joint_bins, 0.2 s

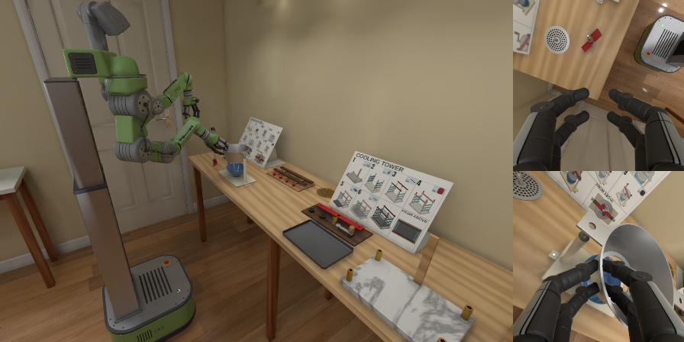R joints -42 -11 66 52 120 90 -114, 580 69 170, 71 -8 -70, 42 -75 51, 0, tips 19 -5 145, 18 6 146, -18 7 146, -18 -5 146. L joints 28 12 93 16 109 164 99, 513 410 311, 7 -3 -100, -94 -34 -5, 25, tips 18 21 147, 18 -21 147, -18 -21 147, -18 21 147. Torso joints 738. Base. Camera -40 -1219 668, 50 76 -41, 84 -55 1

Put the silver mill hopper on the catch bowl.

128 128 126 128 129 126 130 0 128 128 128 128 128 128 128 128 128 128 128 128 128 128 128 128 128 128 128 51 128 128 128 128 128 128 128 128 128 128 128 128 128 128 128 128
